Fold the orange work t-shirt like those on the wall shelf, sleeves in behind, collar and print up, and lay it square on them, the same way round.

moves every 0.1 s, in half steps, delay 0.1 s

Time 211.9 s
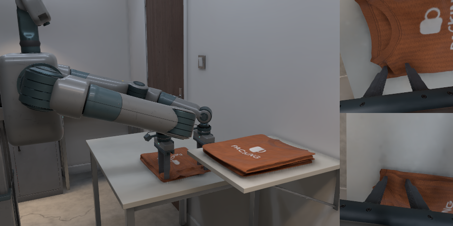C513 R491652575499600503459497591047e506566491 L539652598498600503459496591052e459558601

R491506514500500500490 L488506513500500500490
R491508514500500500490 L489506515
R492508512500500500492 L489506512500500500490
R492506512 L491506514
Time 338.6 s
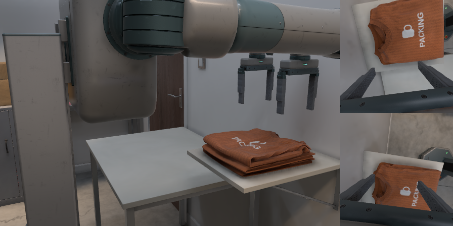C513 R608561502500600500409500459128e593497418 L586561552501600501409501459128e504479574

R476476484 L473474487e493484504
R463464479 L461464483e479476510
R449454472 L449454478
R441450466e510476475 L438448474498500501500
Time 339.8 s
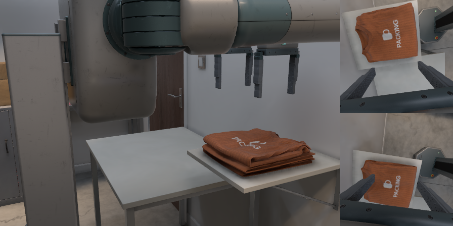C513 R583543489500600500409500459128e597490407 L560544542500600500409501459128e486469582

R426470458e504474480 L421468468
R425472456e503454479 L419470467
R424474455e501452483 L417474466
R424478455e501468486 L416476467
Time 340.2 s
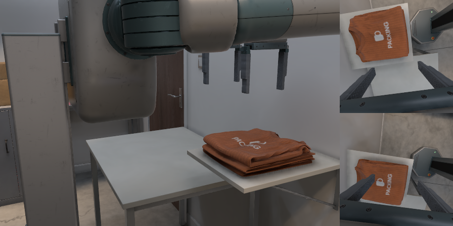C513 R572539483500600500409501459128e598485404 L548539537501600500409501459128e478465585

R428482457e501478489 L421480468
R436486460e501488492 L431484472
R450490470 L446490478
R465494478 L461494483
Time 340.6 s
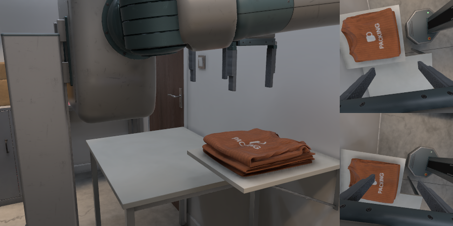C513 R561536477501600500409501459128e598480402 L536536533501600500409501459128e471464586

R480496486
L489496494
hold
hold
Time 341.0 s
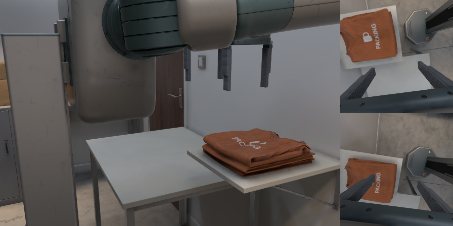C513 R557536475500600500409500459128e597479401 L532536532500600500409500459128e468464587

hold
hold
hold
hold
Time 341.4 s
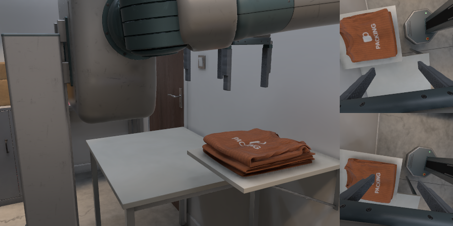C513 R557536475500600500409500459128e598479401 L532535531500600500409500459128e468464587

hold
hold
hold
hold
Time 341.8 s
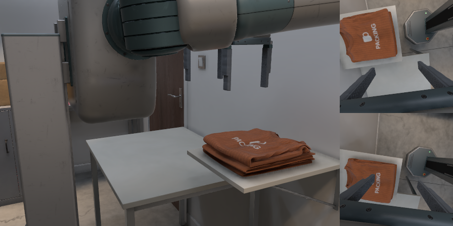C513 R557536475500600500409500459128e598479401 L532535532500600500409500459128e468464587

done
